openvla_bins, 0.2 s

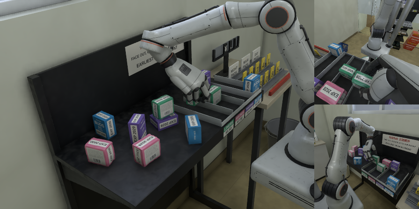R 154 -44 1230, 19 55 81, 81 38 -45, 37, tips 21 36 177, 33 94 178, 9 94 178, -14 57 92, -30 56 83. Base. Camera 651, -8 -87 -48

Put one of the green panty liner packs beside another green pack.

125 127 130 128 128 129 62 128 128 128 128 128 128 128 128 128 128 128 128 128 128 128 128 128 128
